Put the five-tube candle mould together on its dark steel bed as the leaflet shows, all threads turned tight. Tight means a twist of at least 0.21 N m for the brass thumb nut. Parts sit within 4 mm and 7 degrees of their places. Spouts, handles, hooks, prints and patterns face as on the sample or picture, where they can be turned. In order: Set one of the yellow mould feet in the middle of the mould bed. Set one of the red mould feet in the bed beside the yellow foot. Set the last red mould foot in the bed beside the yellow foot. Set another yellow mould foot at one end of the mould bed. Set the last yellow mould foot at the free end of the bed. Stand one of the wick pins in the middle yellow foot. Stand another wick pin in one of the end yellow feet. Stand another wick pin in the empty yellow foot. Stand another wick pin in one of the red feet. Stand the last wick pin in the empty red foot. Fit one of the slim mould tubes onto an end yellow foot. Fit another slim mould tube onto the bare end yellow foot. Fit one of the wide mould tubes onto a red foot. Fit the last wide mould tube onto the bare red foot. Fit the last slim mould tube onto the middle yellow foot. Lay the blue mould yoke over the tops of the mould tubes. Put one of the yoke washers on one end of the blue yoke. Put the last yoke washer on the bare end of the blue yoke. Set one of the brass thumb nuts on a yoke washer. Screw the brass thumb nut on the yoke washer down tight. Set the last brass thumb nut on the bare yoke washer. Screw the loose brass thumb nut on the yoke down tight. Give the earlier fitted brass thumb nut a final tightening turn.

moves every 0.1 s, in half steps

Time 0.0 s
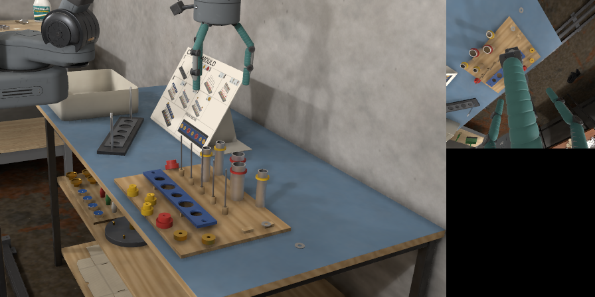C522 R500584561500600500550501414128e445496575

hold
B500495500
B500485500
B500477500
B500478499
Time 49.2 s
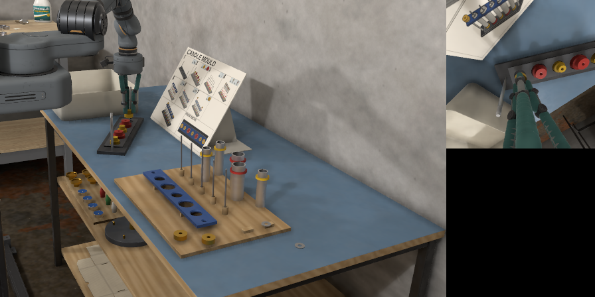C522 R423659736500600500547500412018e420550688

R500508500
R500518500499500502500
R500520500
R500518500
R498516499502500501500
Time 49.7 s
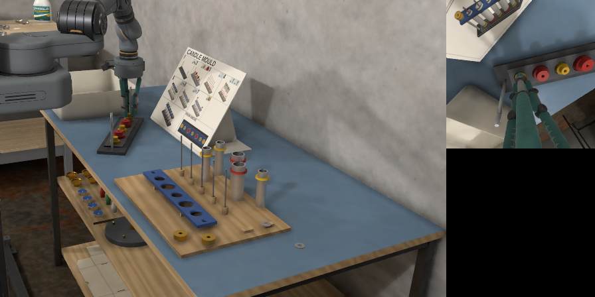C522 R423662736499600499547500412018e420553689

R500512500
R500508500
hold
hold
R500502500500500500512
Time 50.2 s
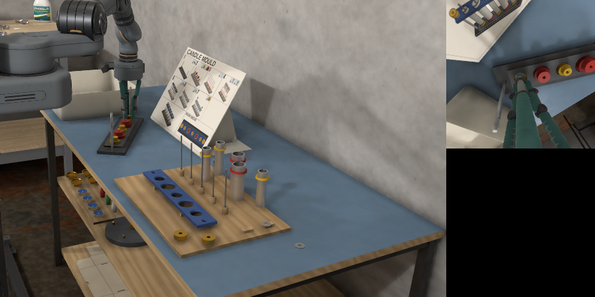C522 R423664736499600500547501412018e420554689

hold
hold
hold
hold
hold
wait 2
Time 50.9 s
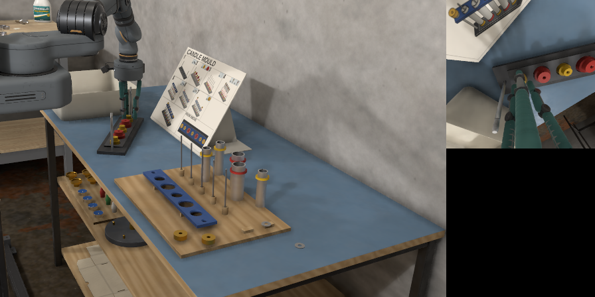C522 R423664736499600500547501412030e420554689

R500492500
R500480500
R505472491
R511470478
R522470459
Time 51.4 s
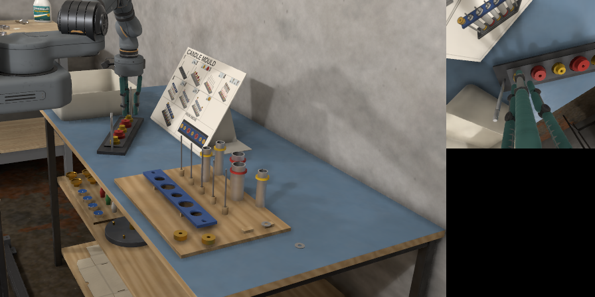C522 R424660735499600501547501412030e422549687

R533470433
R544470413
R547470404e540448431
R547472402e539452427
R547476402
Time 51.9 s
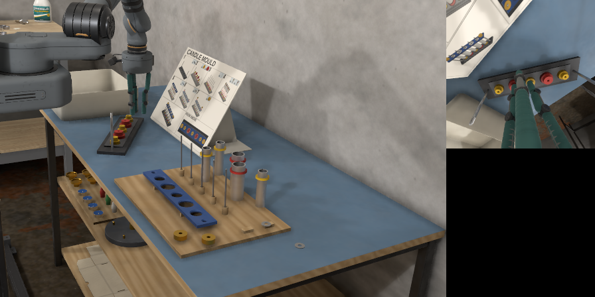C522 R435651712499600501547502412030e431534670

R550478401
R549476403
R549476403
R550476401496500499500
R548478400
